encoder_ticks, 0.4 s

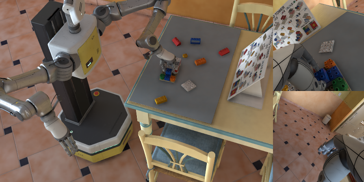R joints 82 134 -70 101 -76 70 -165, 370 -622 284, 0 0 -100, 90 -43 0, 104, tips 9 -10 133, 25 112 135, 7 113 135, -11 113 131. L joints 86 60 -89 138 47 -86 111, 566 130 59, 4 1 -100, -99 -14 -4, 13, tips 15 -30 134, 16 -71 135, 7 -49 67, -11 -46 60. Torso joints 556. Base. Camera 1070 -1174 1608, -31 55 -78, 91 41 -7
2984,3576,1253,3193,1184,2848,169,104,9,-10,133,25,112,135,7,113,135,-11,113,131,3032,2728,1032,3615,2583,1071,3307,13,15,-30,134,16,-71,135,7,-49,67,-11,-46,60,556,0,0,2048

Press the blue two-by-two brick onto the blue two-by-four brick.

2983,3573,1255,3191,1182,2849,170,104,9,-10,133,25,112,135,7,113,135,-11,113,131,3019,2721,1025,3609,2567,1073,3310,0,17,-65,120,22,-38,121,7,-48,68,-11,-46,60,555,0,0,2048
